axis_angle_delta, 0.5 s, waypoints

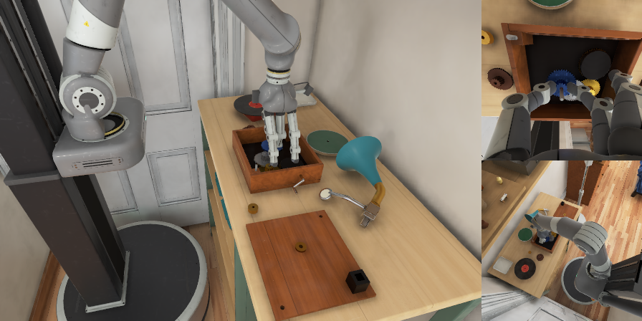R 526 -78 77, 0 -2 -100, 3 -100 2, 16, tips 0 -22 175, 30 95 177, 0 18 178, -30 98 175. Base. Camera 282 -742 550, 17 77 -62, 98 -21 1

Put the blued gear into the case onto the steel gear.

position: 0.0 0.0 -0.8; rotation: 0.02 -1.00 -0.10 0.1; gripper: 0.2; thumb: 0.0 0.9 -0.4; index: 0.0 0.0 0.0; middle: 0.0 -1.4 -0.6; ring: 0.0 0.0 0.0
base: 0.0 0.0 0.0
